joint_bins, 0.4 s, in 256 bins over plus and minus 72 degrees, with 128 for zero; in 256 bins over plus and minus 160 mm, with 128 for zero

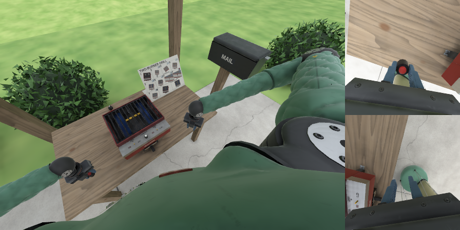R joints 78 66 -120 138 53 -68 127, 420 -277 206, 0 0 -100, -71 -70 0, 32. L joints 20 78 -66 132 48 -67 84, 388 389 136, 0 0 -100, 41 -91 0, 31. Torso joints 945. Base. Head -21 56. Camera 126 -25 892, 52 -21 -83, -36 -93 0

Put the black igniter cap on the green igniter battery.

128 128 128 128 128 128 128 75 135 113 132 134 130 106 162 1 128 128 128 128 128 128
